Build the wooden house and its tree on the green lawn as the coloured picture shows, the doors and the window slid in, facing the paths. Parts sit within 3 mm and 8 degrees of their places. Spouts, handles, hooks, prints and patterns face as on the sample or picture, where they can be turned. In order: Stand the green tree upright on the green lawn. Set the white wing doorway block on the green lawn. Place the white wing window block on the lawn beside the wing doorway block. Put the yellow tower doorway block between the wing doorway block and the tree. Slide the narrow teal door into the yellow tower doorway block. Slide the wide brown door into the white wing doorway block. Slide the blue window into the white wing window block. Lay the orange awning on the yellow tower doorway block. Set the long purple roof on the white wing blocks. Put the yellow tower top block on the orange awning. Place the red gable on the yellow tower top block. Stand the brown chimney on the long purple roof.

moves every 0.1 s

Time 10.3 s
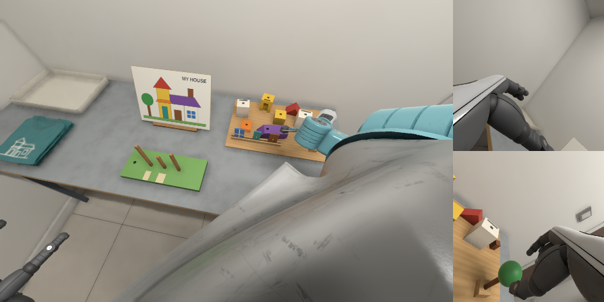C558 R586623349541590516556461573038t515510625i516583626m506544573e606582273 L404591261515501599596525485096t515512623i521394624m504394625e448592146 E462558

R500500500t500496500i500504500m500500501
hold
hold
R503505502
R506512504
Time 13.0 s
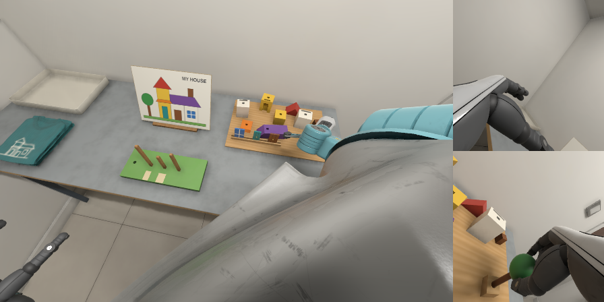C558 R592634351540590516556462573028t515515625i516573625m506544572e605583272 L404591261515501599596525485096t515512623i521394624m504394625e449592146 E462558

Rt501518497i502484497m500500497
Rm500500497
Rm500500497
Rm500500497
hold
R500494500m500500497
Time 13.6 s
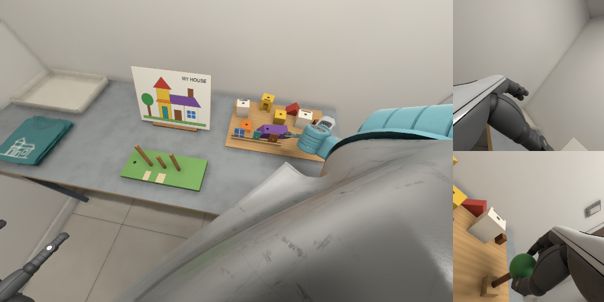C558 R592634351540590516556462573027t515516624i516573625m506544567e605583272 L404591261515501599596525485096t515512623i521394624m504394625e449592146 E462558

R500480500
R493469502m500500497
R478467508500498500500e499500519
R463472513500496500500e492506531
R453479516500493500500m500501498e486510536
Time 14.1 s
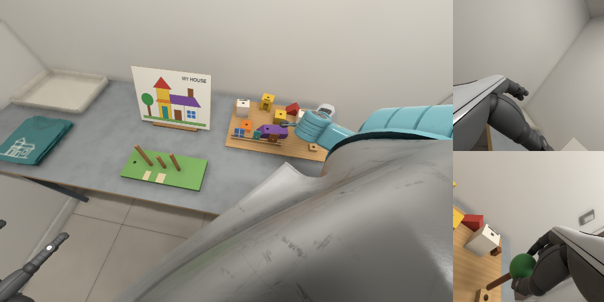C558 R585622354540590517555462574027t515516624i516573625m506544564e605582278 L404591261515501599596525485096t515512623i521394624m504394625e449592146 E462558

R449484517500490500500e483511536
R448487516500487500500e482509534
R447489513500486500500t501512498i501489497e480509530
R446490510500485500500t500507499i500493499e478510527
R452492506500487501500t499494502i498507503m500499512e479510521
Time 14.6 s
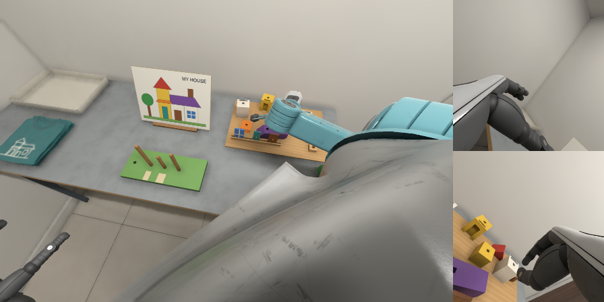C558 R555614362536590526536462585000t516535622i517554622m506545562e594588296 L404591261515501599596525485096t515512623i521394624m504394625e448592146 E462558

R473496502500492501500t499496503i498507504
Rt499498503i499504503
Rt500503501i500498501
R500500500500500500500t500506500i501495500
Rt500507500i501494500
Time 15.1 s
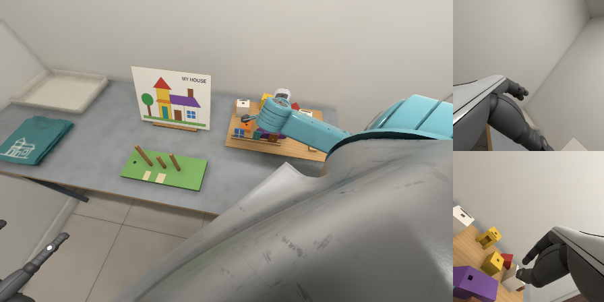C558 R548613363533590528530462587003t516533624i516558626m506544574e591589299 L404591261515501599596525485096t515512623i521394624m504394625e448592146 E462558

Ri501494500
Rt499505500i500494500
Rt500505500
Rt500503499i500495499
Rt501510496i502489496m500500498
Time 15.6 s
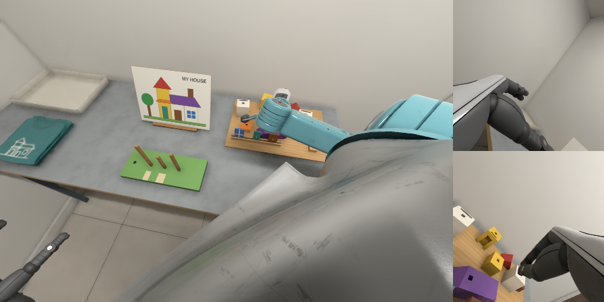C558 R548613363533590528530462587000t515540625i517551626m506544574e591589299 L404591261515501599596525485096t515512623i521394624m504394625e448592146 E462558

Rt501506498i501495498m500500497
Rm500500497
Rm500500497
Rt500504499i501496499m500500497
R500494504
